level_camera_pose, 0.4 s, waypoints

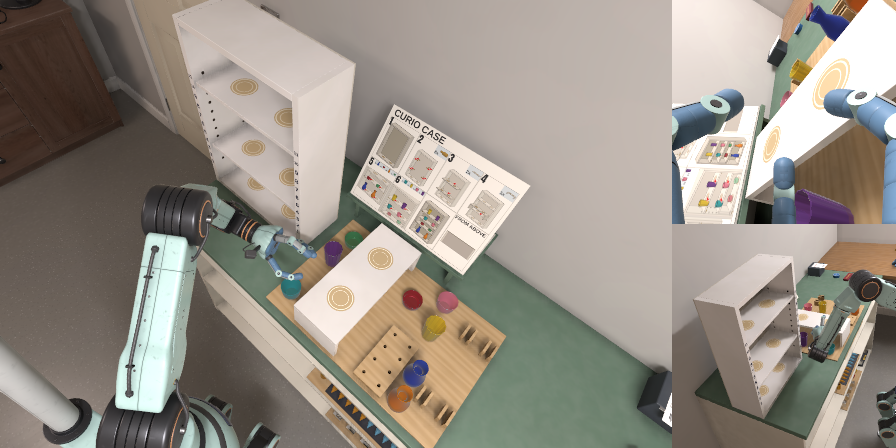R -20 893 504, 88 9 -46, -7 100 5, 65, tips 0 -40 147, 35 20 147, -35 20 147. Base. Camera 1071, 5 82 57, 100 -7 0
R495723376588509454493600505065t500500500i500500500m500500500 B500500500

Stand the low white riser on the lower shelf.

R496735376588507454494600504065
